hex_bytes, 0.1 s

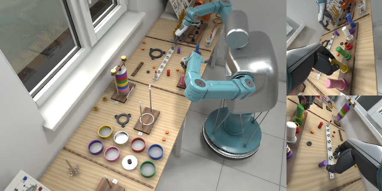R 209 1079 1409, 0 100 0, -86 0 -50, 25, tips 14 19 124, 15 74 125, 6 44 74. L 221 1087 1121, -1 100 2, 34 2 -94, 4, tips 15 -37 122, 15 -66 125, 6 -45 63. Base. Camera 1177, -4 76 64, 100 5 0

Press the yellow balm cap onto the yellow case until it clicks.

800800800800800800BEC8008008008008008008008008007FE7F9808800800800FFF800800800800800800800800800800800800
